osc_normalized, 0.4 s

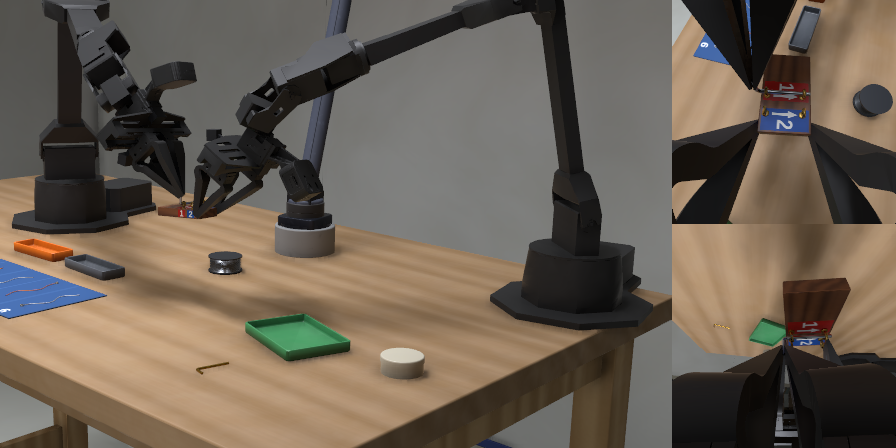R 340 10 156, 5 68 -73, -100 -1 -8, 1. L 319 47 128, 7 -54 -84, -100 -3 -6, 39. Camera 1360 837 391, -85 -49 -21, -50 87 2

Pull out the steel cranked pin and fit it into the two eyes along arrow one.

[-0.015, 0.009, -0.003, -0.002, -0.010, 0.008, 1.00, 0.012, 0.009, -0.001, 0.004, -0.004, 0.007, -0.05]
